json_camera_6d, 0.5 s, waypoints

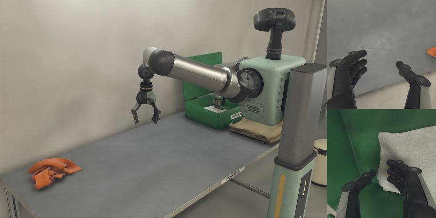R 424 -24 2364, 25 79 56, -70 55 -45, 25, tips 0 -22 145, 23 21 147, 0 21 147, -23 21 147. L -85 50 1545, -3 94 33, -96 6 -27, 69, tips 0 44 145, 23 -42 146, 0 -42 147, -23 -42 147. Base. Camera 814, 2 -94 -34
{"right": {"position": [0.424, -0.024, 2.364], "rotation": [0.666, 0.280, -0.691, -0.702, 0.549, -0.454], "gripper": 0.025, "thumb": [0.000, -0.022, 0.145], "index": [0.023, 0.021, 0.147], "middle": [0.000, 0.021, 0.147], "ring": [-0.023, 0.021, 0.147]}, "left": {"position": [-0.085, 0.050, 1.545], "rotation": [0.273, 0.326, -0.905, -0.962, 0.063, -0.267], "gripper": 0.069, "thumb": [0.000, 0.044, 0.145], "index": [0.023, -0.042, 0.146], "middle": [0.000, -0.042, 0.147], "ring": [-0.023, -0.042, 0.147]}, "base": [0.000, 0.000, 0.000]}

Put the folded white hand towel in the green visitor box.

{"right": {"position": [0.418, -0.027, 2.371], "rotation": [0.672, 0.276, -0.687, -0.695, 0.553, -0.459], "gripper": 0.025, "thumb": [0.000, -0.023, 0.145], "index": [0.023, 0.022, 0.147], "middle": [0.000, 0.021, 0.146], "ring": [-0.023, 0.021, 0.146]}, "left": {"position": [-0.086, 0.050, 1.545], "rotation": [0.273, 0.327, -0.905, -0.962, 0.064, -0.267], "gripper": 0.070, "thumb": [0.000, 0.045, 0.145], "index": [0.023, -0.043, 0.146], "middle": [0.000, -0.042, 0.147], "ring": [-0.023, -0.043, 0.147]}, "base": [0.000, 0.000, 0.000]}
